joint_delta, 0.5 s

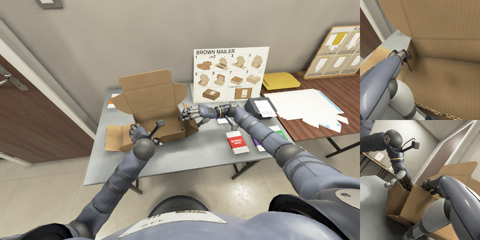R joints 34 33 -44 65 139 -76 -103, 499 -98 76, -5 79 -62, -4 61 79, 96, tips 15 -10 124, 21 104 125, 4 104 125, -12 105 122, -28 102 104. L joints 4 15 -39 119 -25 -87 91, 471 104 42, 34 -27 -90, -70 -71 -5, 96, tips 15 36 106, 20 -130 107, 3 -131 108, -12 -131 104, -31 -125 83. Torso joints 726. Base. Head -6 54. Camera 123 -8 628, 59 -6 -81, -11 -99 0

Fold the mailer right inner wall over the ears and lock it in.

R505496497491499490499500t500500500i500500500m500500500r500500500l500501500 L498500512499523505500500t499501500i487495494m516510504r500499500l500500500 B500500500 E501500
